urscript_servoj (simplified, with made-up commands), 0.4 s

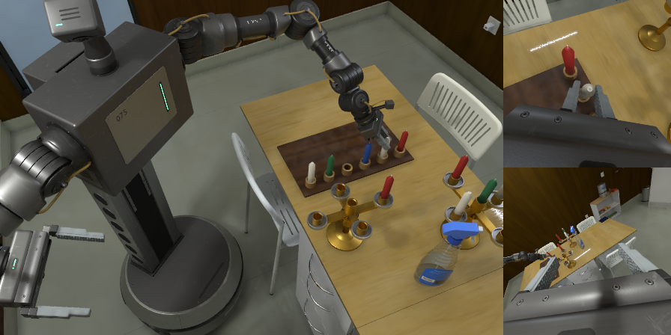R joints -25 80 88 137 -66 20 -52, 391 -398 579, 80 52 -30, 49 -86 -16, 110. L joints 80 60 -114 82 -22 -22 -62, 642 533 103, 63 14 -77, 21 -98 0, 27. Torso joints 769. Camera 792 -488 1195, -36 51 -78, 86 51 -6
right: servoj([-0.4412, 1.3902, 1.5290, 2.3870, -1.1442, 0.3543, -0.9138])
right: rq_move(0)
left: servoj([1.3927, 1.0389, -1.9873, 1.4253, -0.3901, -0.3900, -1.0787])
left: rq_move(194)
set_torso([0.769])

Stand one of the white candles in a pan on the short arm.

left: servoj([1.4065, 1.0454, -1.9825, 1.4364, -0.4081, -0.3916, -1.0764])
left: rq_move(254)
